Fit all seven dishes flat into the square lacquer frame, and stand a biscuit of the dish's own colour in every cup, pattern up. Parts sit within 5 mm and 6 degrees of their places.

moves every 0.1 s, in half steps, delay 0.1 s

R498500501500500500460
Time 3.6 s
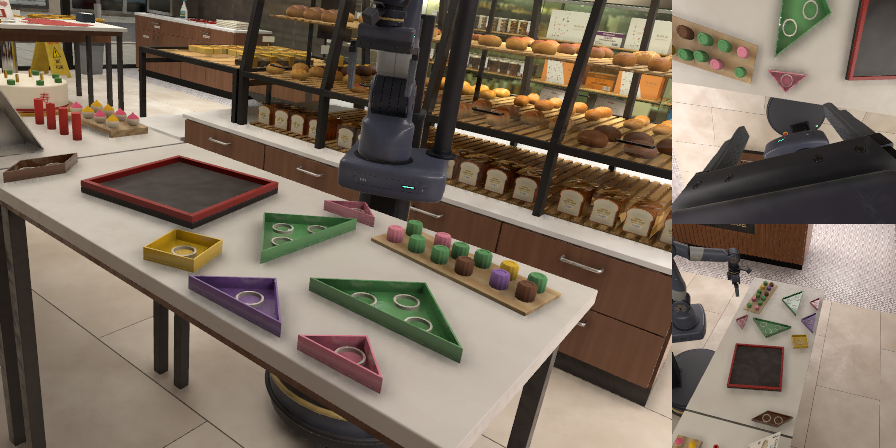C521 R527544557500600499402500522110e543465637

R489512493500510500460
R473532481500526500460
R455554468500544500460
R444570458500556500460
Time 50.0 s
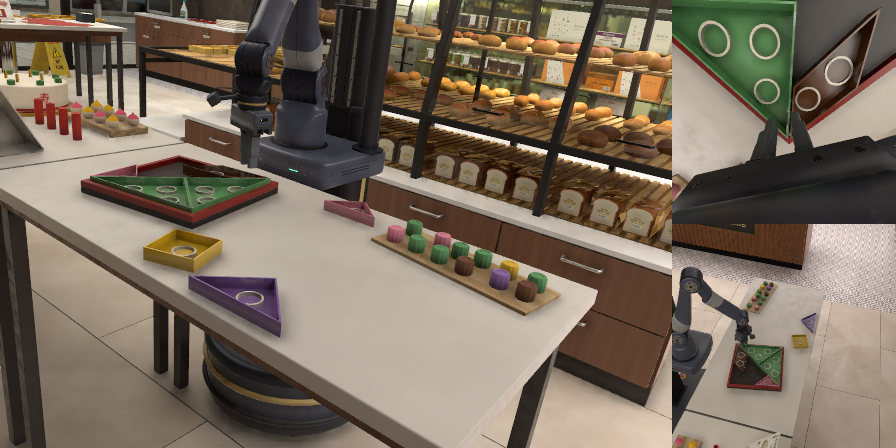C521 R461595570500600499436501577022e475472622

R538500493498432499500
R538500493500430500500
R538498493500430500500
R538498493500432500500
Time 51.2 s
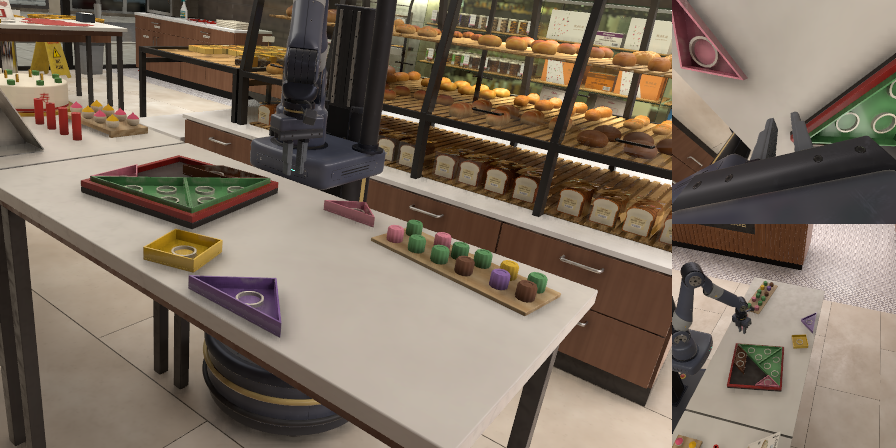C521 R487595564500600501424501436022e485473619

R538500493498432499500
R538498493500432500500
R538498493500430500500
R538498493501430498500
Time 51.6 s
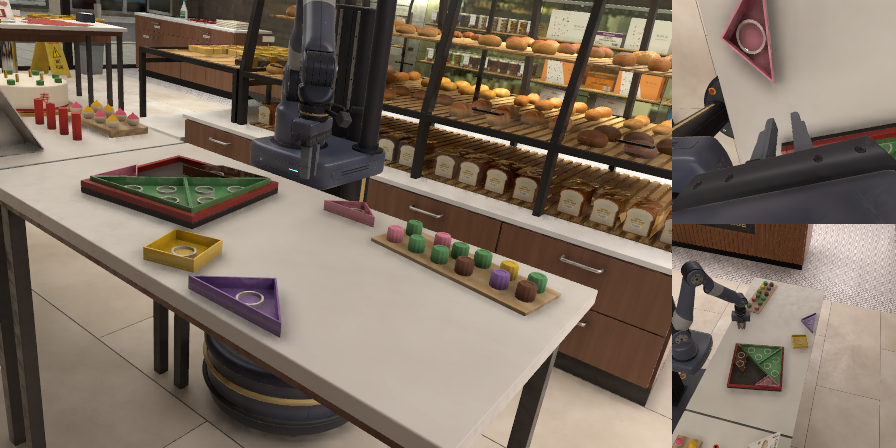C521 R494595562500600500460500408022e489473617

R537500490501430498500
R537500490500432500500
R538500493498432499500
R538498493499432497500
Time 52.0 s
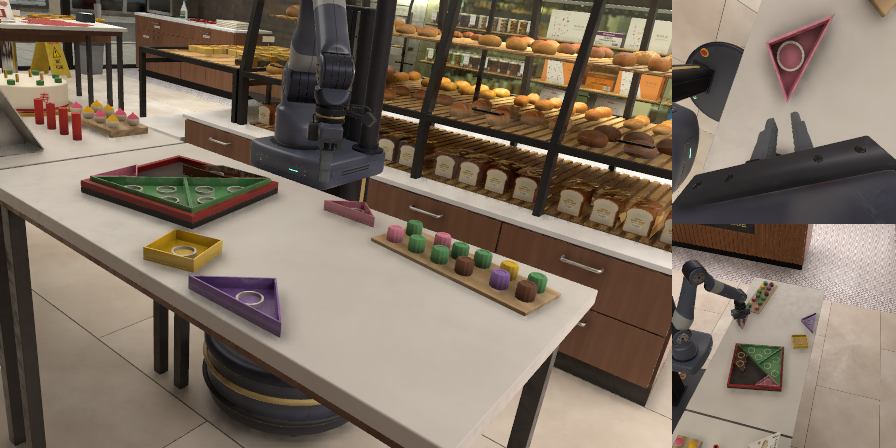C521 R504595559499600501518501402022e493475615

R537498495501430498500
R538500493500432500500
R539502491500430500500
R538502493501430498500
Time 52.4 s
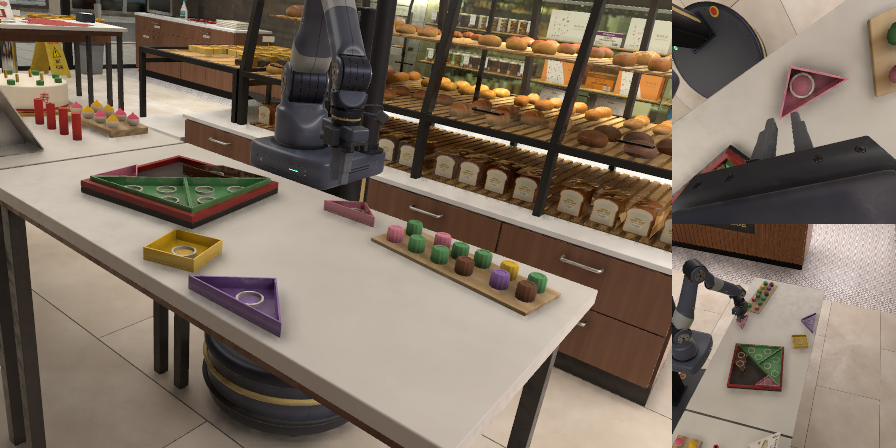C521 R513595558499600500565501424022e496476614

R536502492501432498500
R536502492499432497500
R538504493498432499500
R533508495500438500500
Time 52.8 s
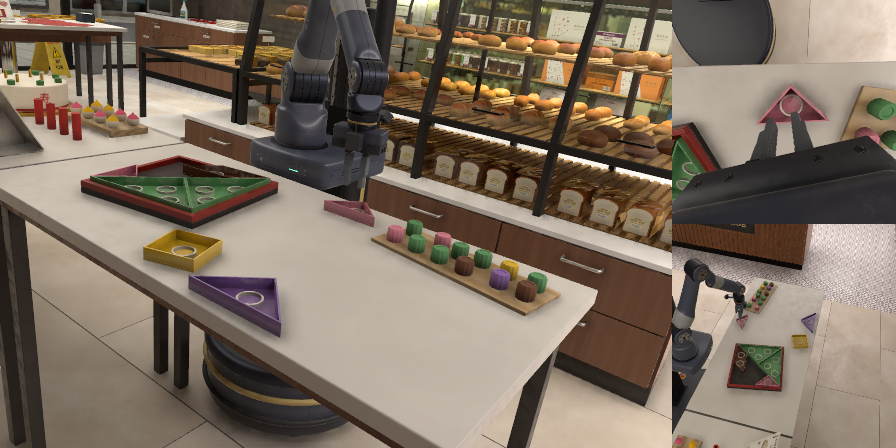C521 R521596555500600500594500467022e500478611

R531510494501444498500
R524512495501456498500
R517516497500470500500
R507510499500484500500
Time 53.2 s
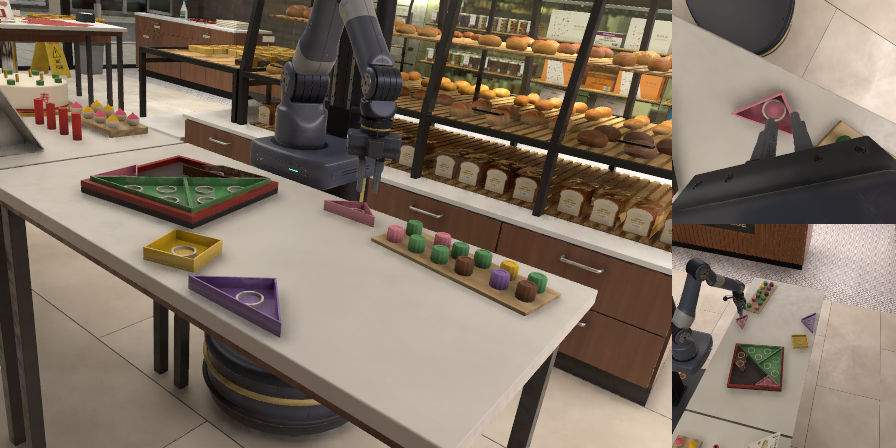C521 R528598554500600500600500508022e504480609

hold
hold
R499500502
R499500502
R500508504
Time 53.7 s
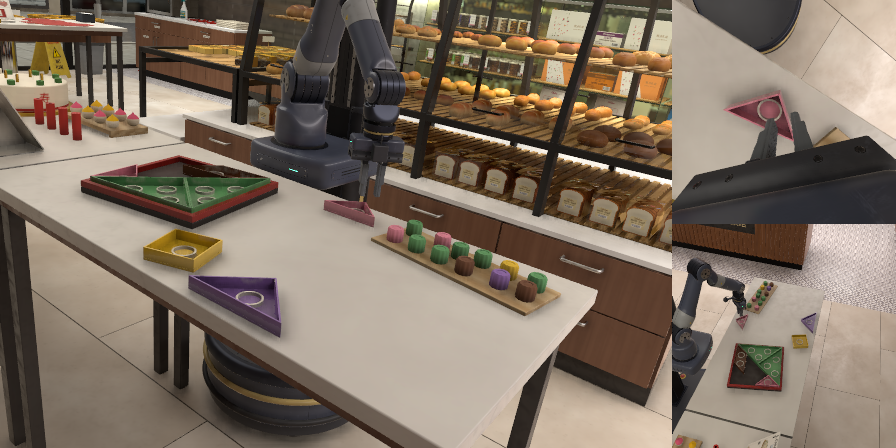C521 R529600553500600500599500516022e505481608

R502522505498500499500
R503532503
R499536502
R499532502
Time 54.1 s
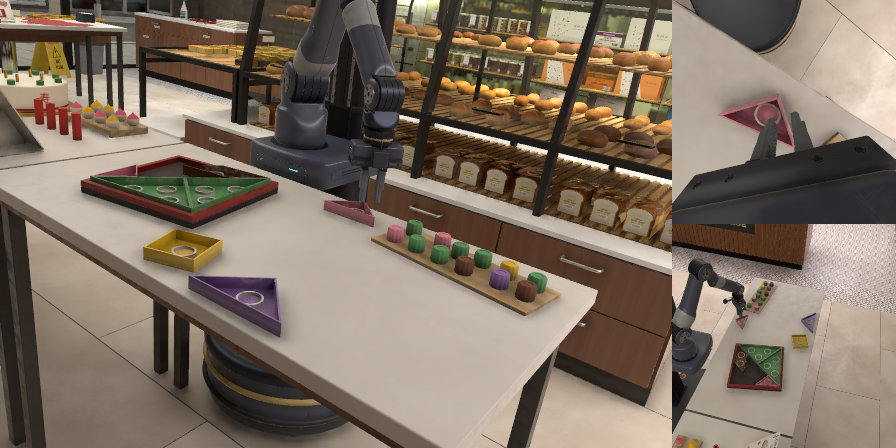C521 R530604554500600499599500516022e507483606

R499522502
R499512502
hold
hold
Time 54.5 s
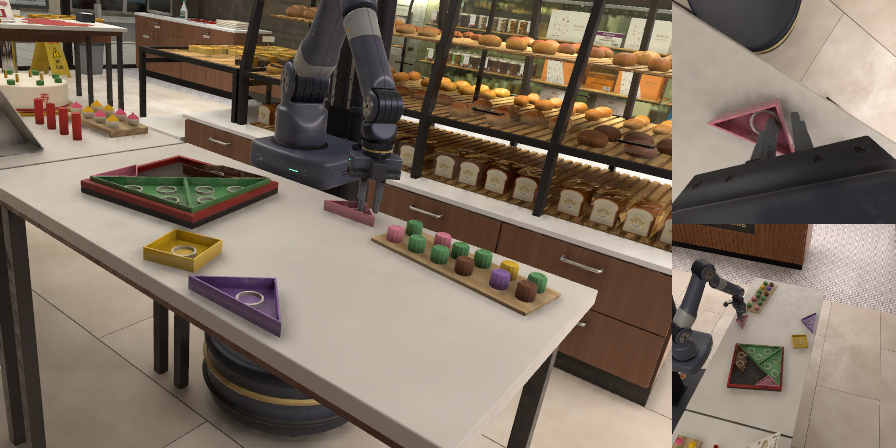C521 R530610554500600499599500516022e508485603

R499498502498500499478
hold
hold
hold
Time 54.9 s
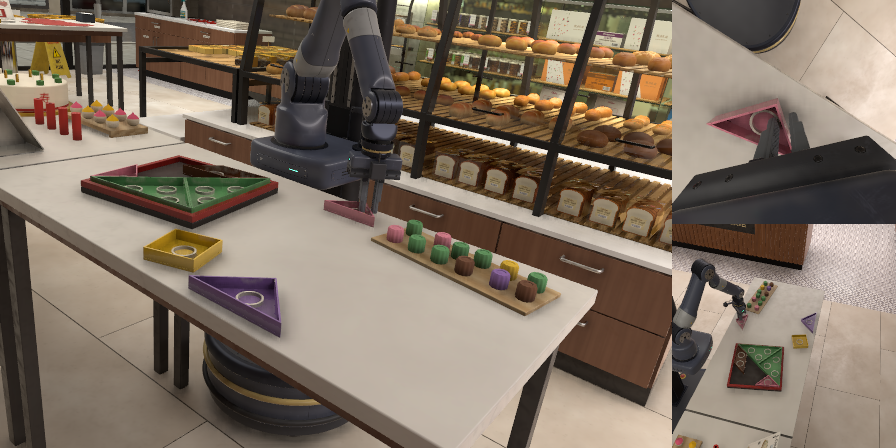C521 R530610554500600499599500516013e508485603

hold
hold
hold
hold
R497470501
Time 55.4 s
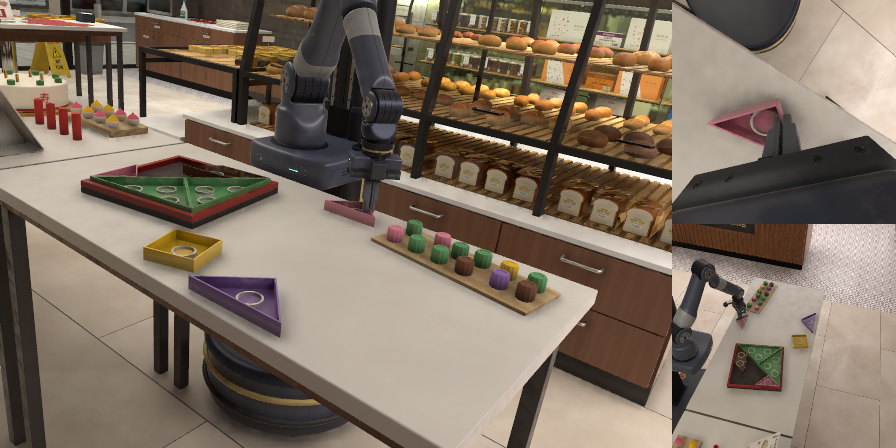C521 R530610554500600499599500516002e508485603

R495438502500504500500
R474424504500520500500
R450428508500540500500
R430450510500554500500
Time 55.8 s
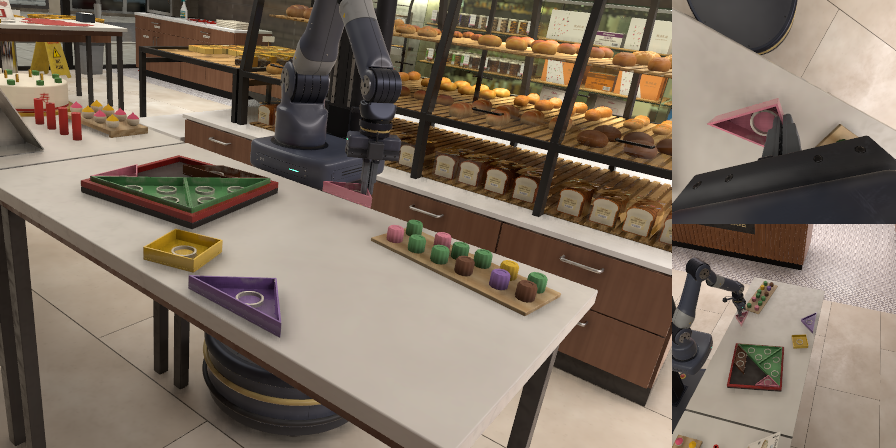C521 R528599554500600499600500509002e504480609

R423474511502562501500
R417490513502566501500
R415496512500566500500
R415498512499566502500
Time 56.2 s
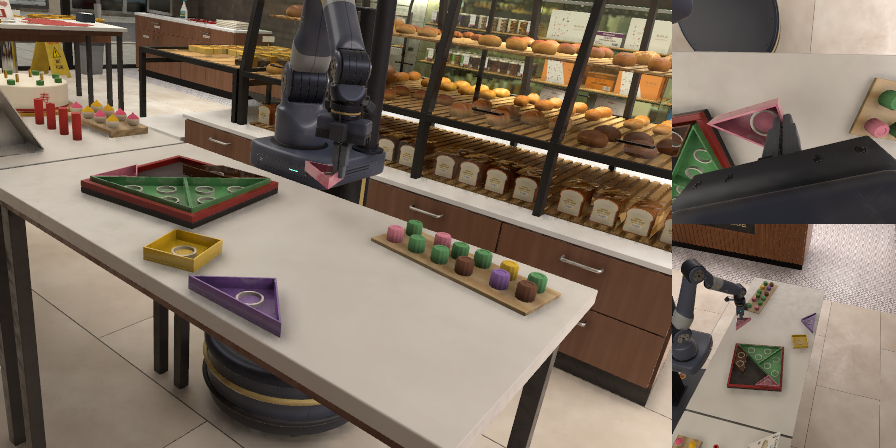C521 R512592557500600499593499464002e495475616

R417498513499566502500
R417498513500566500500
R417498513500566500500
R415498512501566503500
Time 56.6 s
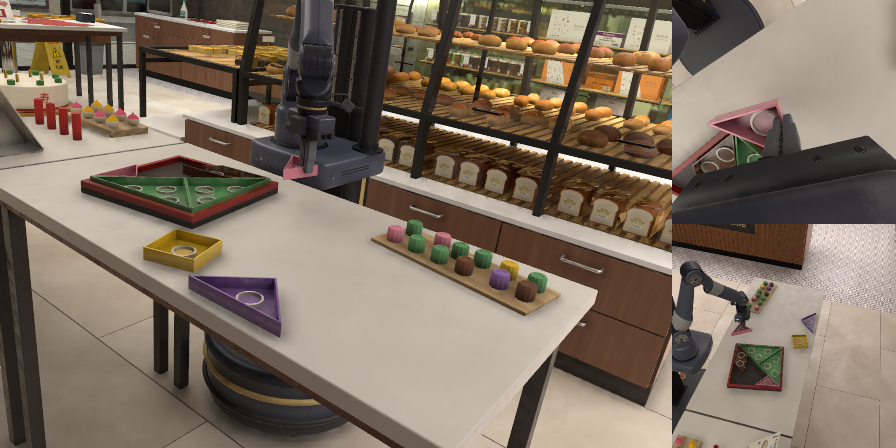C521 R491592560501600499560499420002e488473619

R415498512501566503500
R417500513500566500500
R417500513500566500500
R417498513501566503500
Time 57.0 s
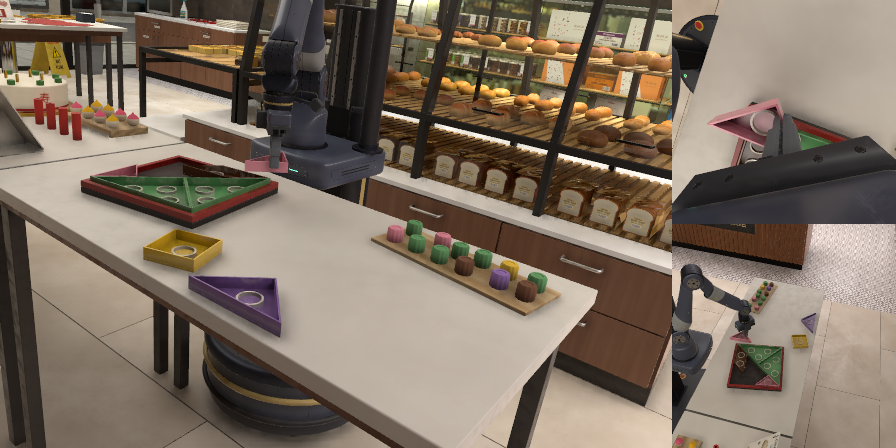C521 R473592563501600499513499401002e481472620

R417498513501566503500
R417498513500566500500
R417498513500566500500
R418500511502566501500
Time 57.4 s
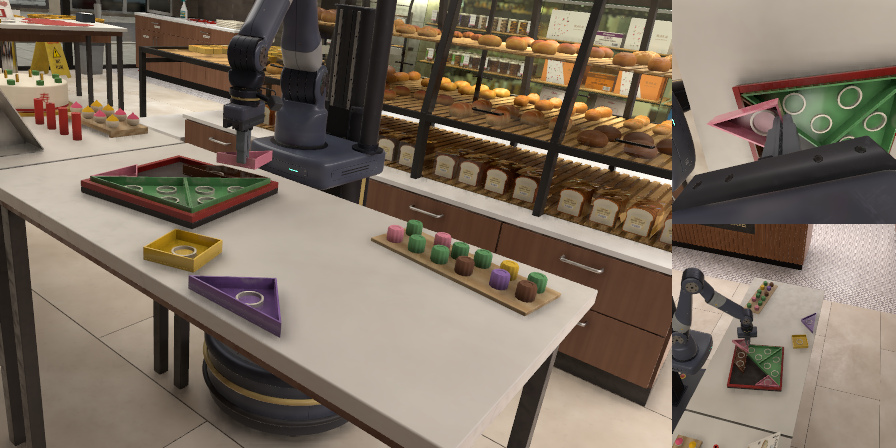C521 R455592565500600499463500407002e474472621

R416500511501566503500
R415502512499566502500
R420502512500564500500
R427508511500558500500
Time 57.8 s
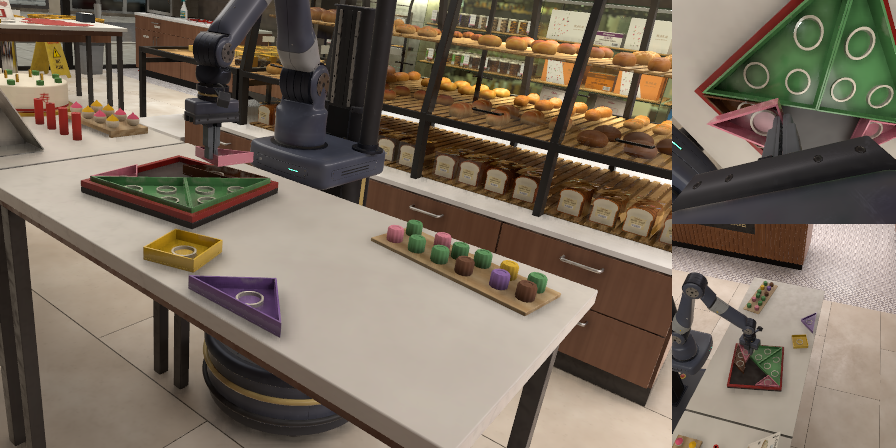C521 R437592568500600499423500436002e466474621

R436512511499552502500
R450518508499540502500
R467522505500526500500
R485516504502514501500
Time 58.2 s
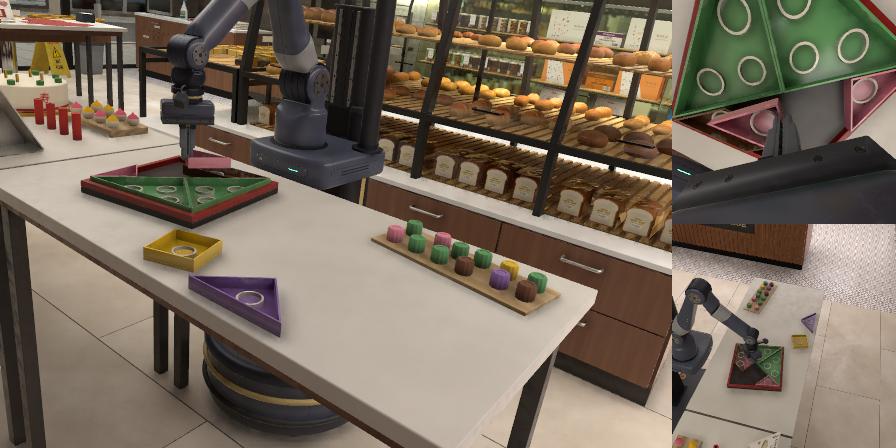C521 R424596570500600499406500466002e459476619

R495504502
hold
hold
R502504501
R502510501497500501500
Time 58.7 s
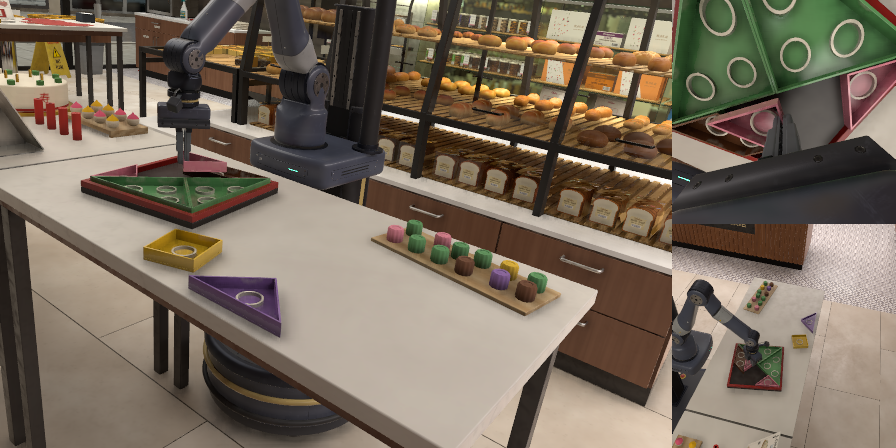C521 R423597570500600500404500470002e457478617

R500518500
R499522502
R501522503
R504520502
